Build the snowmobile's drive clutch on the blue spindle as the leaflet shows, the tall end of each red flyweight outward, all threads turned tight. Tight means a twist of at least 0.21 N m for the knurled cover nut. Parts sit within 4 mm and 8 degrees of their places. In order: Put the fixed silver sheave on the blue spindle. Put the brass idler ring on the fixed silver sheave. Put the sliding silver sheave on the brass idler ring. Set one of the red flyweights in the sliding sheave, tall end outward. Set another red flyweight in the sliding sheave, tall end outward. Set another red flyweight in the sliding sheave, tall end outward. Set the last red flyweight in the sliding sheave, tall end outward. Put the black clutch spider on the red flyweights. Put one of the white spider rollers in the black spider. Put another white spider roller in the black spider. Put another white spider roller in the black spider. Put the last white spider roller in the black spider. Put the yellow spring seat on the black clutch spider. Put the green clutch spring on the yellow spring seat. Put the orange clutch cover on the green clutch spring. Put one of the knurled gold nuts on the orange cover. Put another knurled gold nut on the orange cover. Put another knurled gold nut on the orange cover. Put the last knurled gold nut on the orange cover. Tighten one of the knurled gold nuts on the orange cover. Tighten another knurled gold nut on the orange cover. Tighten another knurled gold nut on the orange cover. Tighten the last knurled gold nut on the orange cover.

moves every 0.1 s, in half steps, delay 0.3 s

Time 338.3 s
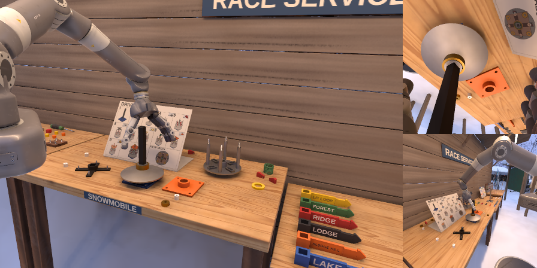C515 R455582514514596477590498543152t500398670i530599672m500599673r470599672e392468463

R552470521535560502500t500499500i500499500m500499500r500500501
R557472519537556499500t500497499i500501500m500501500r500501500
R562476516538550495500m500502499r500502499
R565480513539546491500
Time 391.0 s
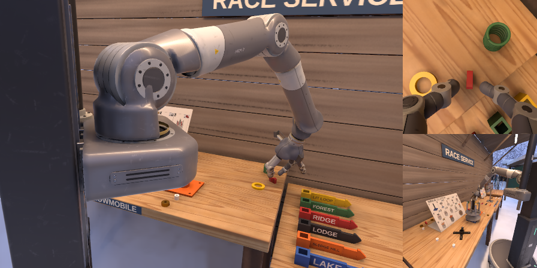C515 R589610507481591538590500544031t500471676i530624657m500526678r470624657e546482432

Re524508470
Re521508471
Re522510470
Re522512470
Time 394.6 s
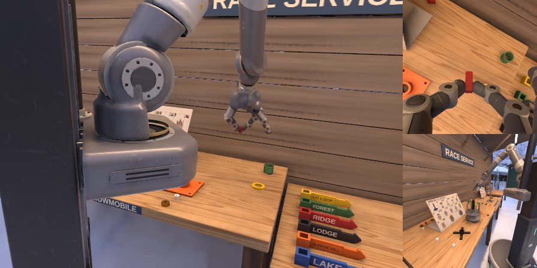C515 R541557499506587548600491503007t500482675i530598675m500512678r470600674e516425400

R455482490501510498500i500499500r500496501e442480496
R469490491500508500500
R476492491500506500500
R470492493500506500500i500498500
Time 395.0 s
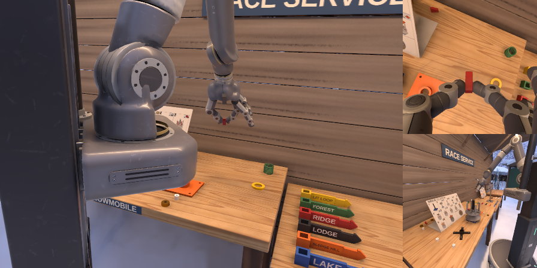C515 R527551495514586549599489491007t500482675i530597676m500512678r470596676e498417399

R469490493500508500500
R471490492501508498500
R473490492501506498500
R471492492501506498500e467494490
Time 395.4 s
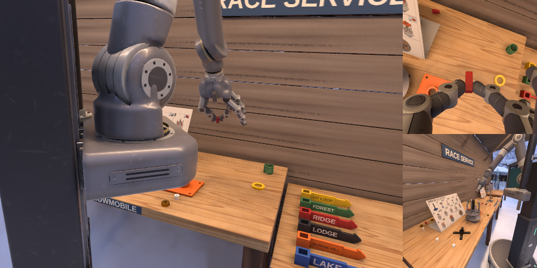C515 R520549493516586548598490485007t500482675i530594676m500512678r470595676e489415398

R473492492499506497500
R473494492498506499500
R473494492500508500500
R476496491501508498500
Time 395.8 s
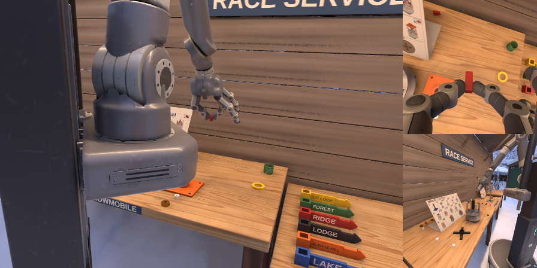C515 R514547492520586547597488480007t500482675i530594676m500512678r470595676e481414396

R473494492501506498500
R473494492501506498500
R475496493501506498500
R473496492501506498500
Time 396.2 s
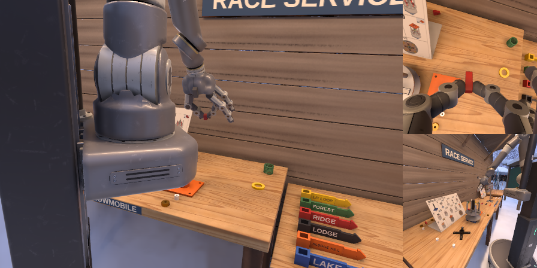C515 R508546490523585546596487475007t500482675i530594676m500512678r470595676e475413394

R475494493501506498500
R458494487501510498500
R427496478501516498500
R408496473501518496500
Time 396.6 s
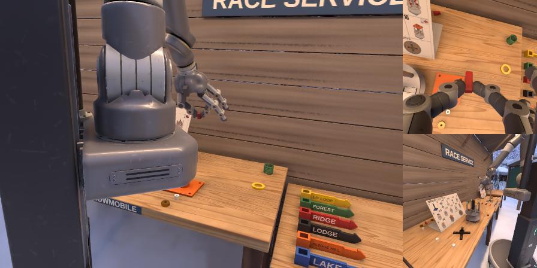C515 R503545488526585546595486471007t500482675i530594676m500512678r470595676e472412392

R431498479
R464502489500504500500
R481504493
R481504495
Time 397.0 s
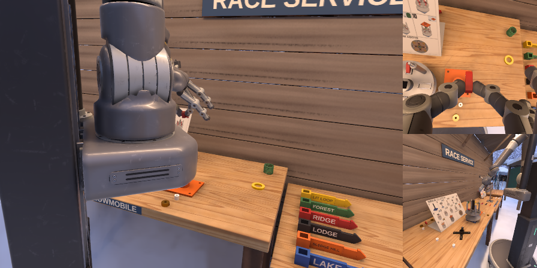C515 R487544483533584544591484461007t500482675i530594676m500512678r470595676e469412388

R479502494
R481502493
R481502493e486500497
R481502495500502500500e482500498
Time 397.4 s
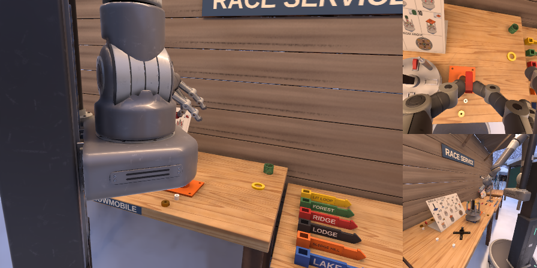C515 R482545482533584543590485460007t500482675i530594676m500512678r470595676e469412388

R474500495
R477500494
R483500494
R483502494497500501500
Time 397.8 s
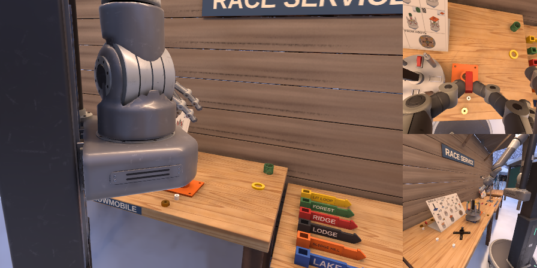C515 R478545481533584543590485460007t500482675i530594676m500512678r470595676e466412388

R482500496
R488500498
hold
hold
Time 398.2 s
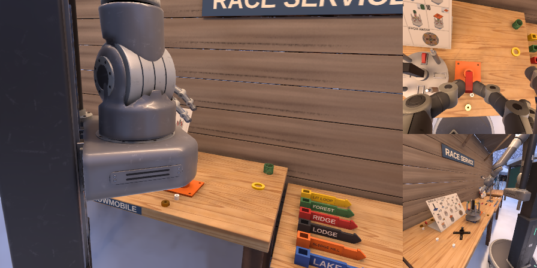C515 R474545479533584542590485460007t500482675i530594676m500512678r470595676e466412387

hold
B496500496
B487500485
B475501471
R499498497 B464501457
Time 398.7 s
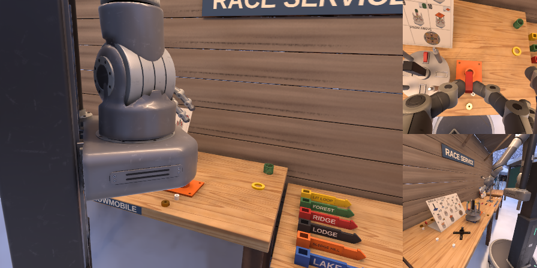C515 R473545479533585542590485460007t500482675i530594676m500512678r470595676e465412387

B455502448
R500498500501502498500 B448503438
R500500500 B442504432
R498500499500500500500 B439504430
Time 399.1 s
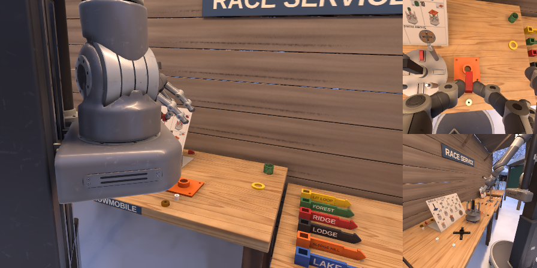C515 R473545472538585537584485449007t500482675i530594676m500512678r470595676e453412382

B439504430
B441504431
B444504435
B450503443
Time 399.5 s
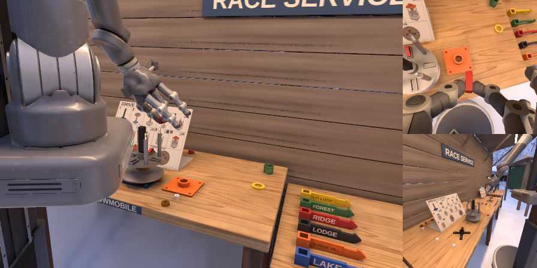C515 R470545460545584529573485433007t500482675i530594676m500512678r470595676e431412375

B458502453
R500500500 B468502463
R502500501 B480501475
R502500501 B491501491
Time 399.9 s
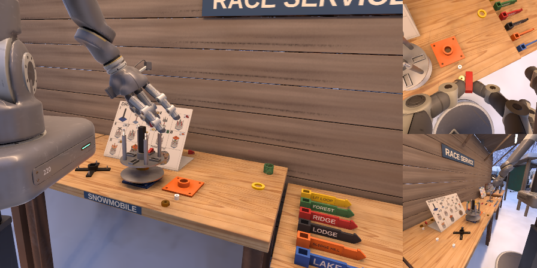C515 R465545449550584519557485419007t500482675i530594676m500512678r470595676e411412374

B493501502
B486501510
B473500520
R493498502 B461500530
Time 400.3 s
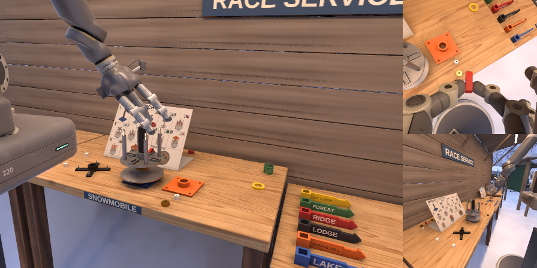C515 R463545447551584517553485417007t500482675i530594676m500512678r470595676e406412374

R492498504 B452499537
B445498544
B440498547
B438497547
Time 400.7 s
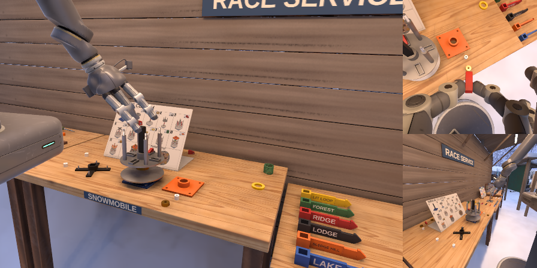C515 R444545453550585520558485420007t500482675i530594676m500512678r470595676e389412378

B438497548
R501500498 B441497545
B446498540
B454498534
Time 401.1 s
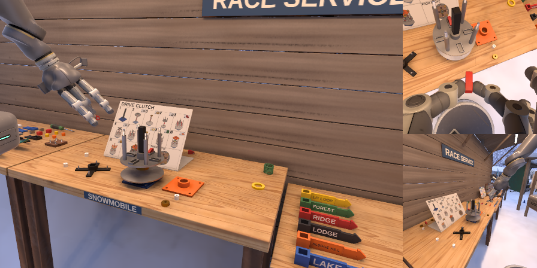C515 R404545463546584527569484429007t500482675i530594676m500512678r470595676e359412381

B464498527
B475499518
B487499507
hold
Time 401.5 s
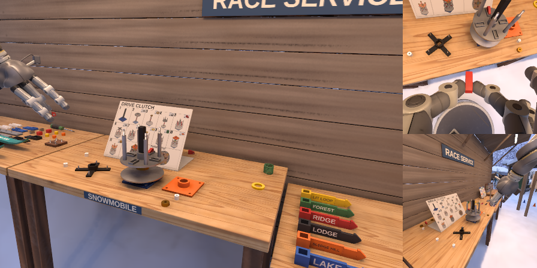C515 R369545467543584532576484438007t500482675i530594676m500512678r470595676e337412381

hold
R504500499
hold
hold
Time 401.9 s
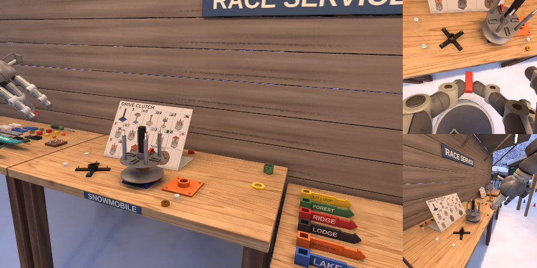C515 R362545468543584533578484439007t500482675i530594676m500512678r470595676e333412380

hold
hold
hold
R511482500500498500500 B500500500
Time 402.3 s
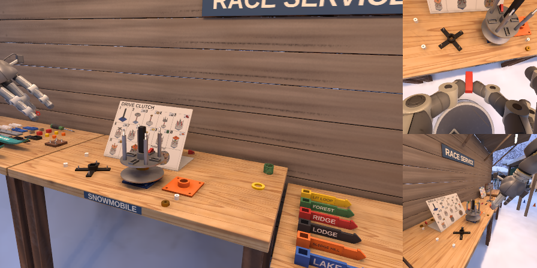C515 R363545467542584533578485439007t500482675i530594676m500512678r470595676e333412380

R531466503
R571472509500494500500
R605492515498490499500
R625514520498490499500
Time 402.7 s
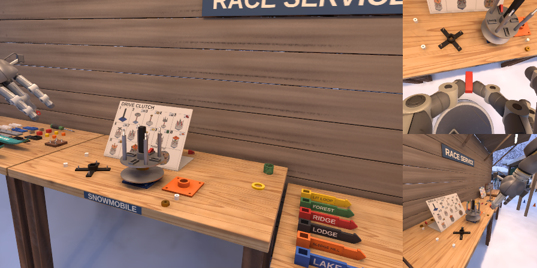C515 R364543468542584533578484440007t500482675i530594676m500512678r470595676e336411377

R627528519498492499500
R612538515500492500500
R591540512500494500500
R583542513500496500500
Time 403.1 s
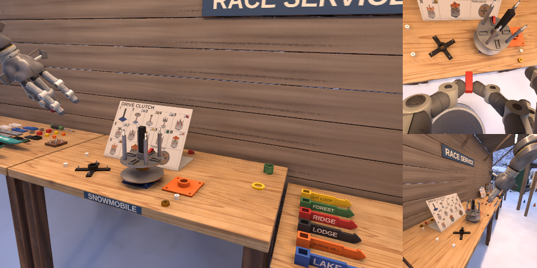C515 R388543471540585535582484445007t500482675i530594676m500512678r470595676e337413385

R582552515501494498500
R586562516501494498500
R589572520500494500500
R592586521500494500500
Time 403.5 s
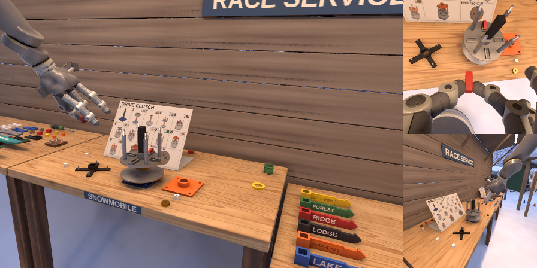C515 R408552474538585536585484449007t500482675i530594676m500512678r470595676e345418401

R592596523500492500500
R581598528500492500500
R564588530500494500500
R540566531
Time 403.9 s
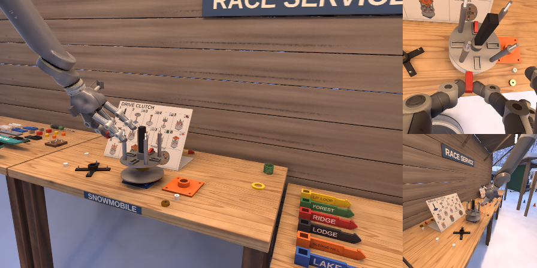C515 R429570479537585537587483453007t500482675i530594676m500512678r470595676e363432419

R516540525
R502516513
hold
hold
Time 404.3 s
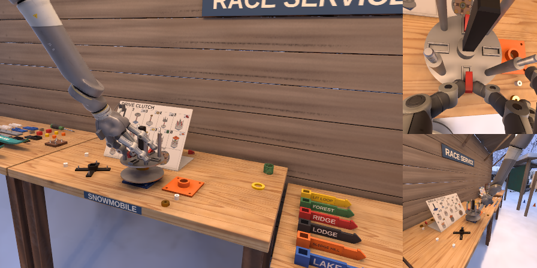C515 R442587486535586538589483457007t500482675i530594676m500512678r470595676e374445428

hold
R500500500501498498500
R501500498
R501504498
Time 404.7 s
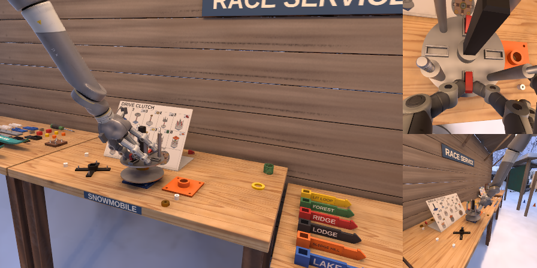C515 R441588486535585538589483457007t500482675i530594676m500512678r470595676e373445429

R500506500
R497508501
R497506501
R499504497501498503500
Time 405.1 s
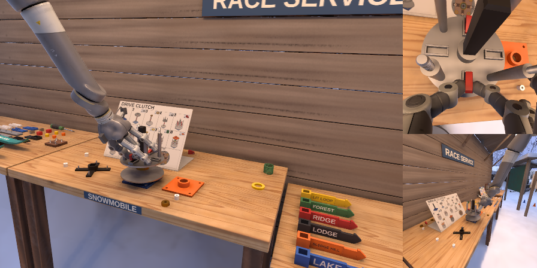C515 R442588486536585539589482458007t500482675i530594676m500512678r470595676e373446430

R499506496502498507500
R502506494502500511500
R504506495502498513500
R504506495500498513500
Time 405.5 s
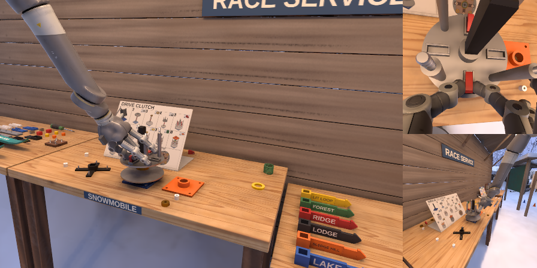C515 R441589486534585540589484458006t500482675i530594676m500512678r470595676e376446429

R503506497498500512500
R504506501494500511500
R506506502492498510500
R506508502493500508500
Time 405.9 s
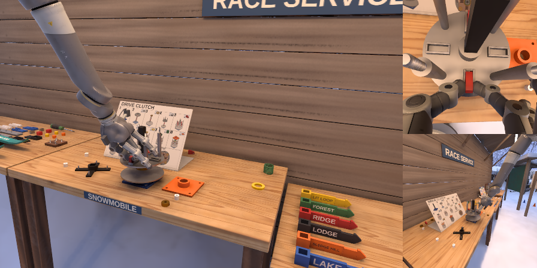C515 R442590486526588540591492459006t500483675i530594676m500512678r470595676e391446416

R505508504493500508500
R501508503495500507500
R502508501
hold
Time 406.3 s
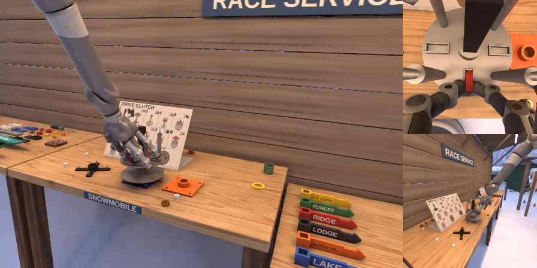C515 R442590486521591535591495459006t500482675i530594676m500512677r470595676e405450404

hold
hold
R500492500
R500480500
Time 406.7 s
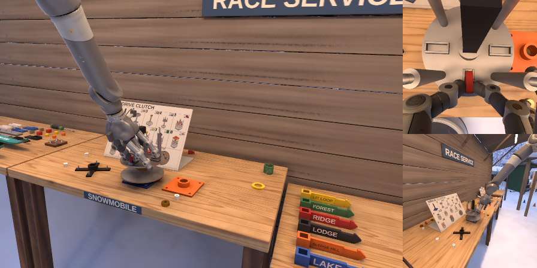C515 R442590486519592535591497459006t500483675i530594676m500512678r470595676e407451402

R500482500
hold
hold
hold
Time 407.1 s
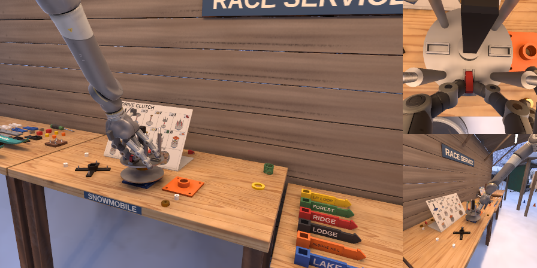C515 R442588486519592534591497459007t500482675i530594676m500512678r470595676e407450401

R498502499501500492500
R496502499501500485500
R493502502501502485500
R497502501502502490500
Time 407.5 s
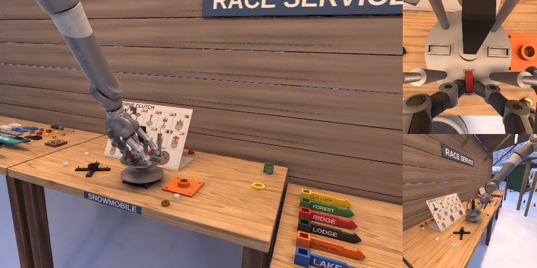C515 R443588486520592534591496459007t500482675i530594676m500512678r470595676e404449403

R500500500501500492500
R498504495500502494500
R492508497498502493500
R497498501499502491500e416506567
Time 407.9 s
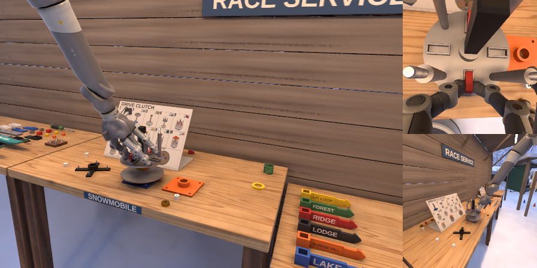C515 R442588486528589535590488459007t500482675i530594676m500512678r470595676e390445416

R501492503502502490500
R499494502502502488500
R500498500503502486500e417524557
R499498502502500490500
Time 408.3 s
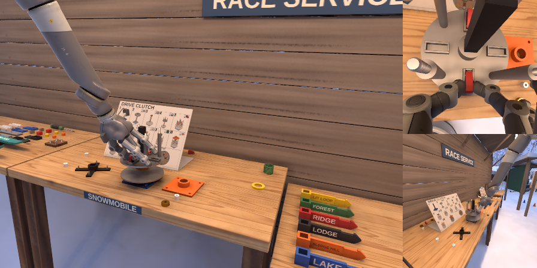C515 R441589486533588535589483458007t500482675i530594676m500512678r470595676e373446430

hold
R503500497501502498500
hold
hold
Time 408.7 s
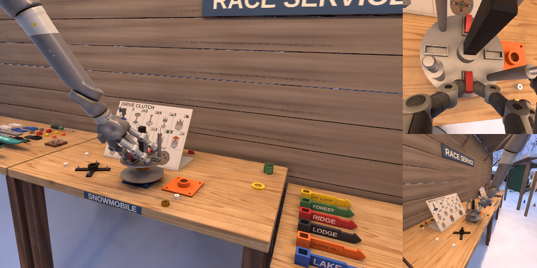C515 R441588487539584537587478457007t500482675i530594676m500512678r470595676e362449437

hold
R501502498501498498500
R498506499
R498508499
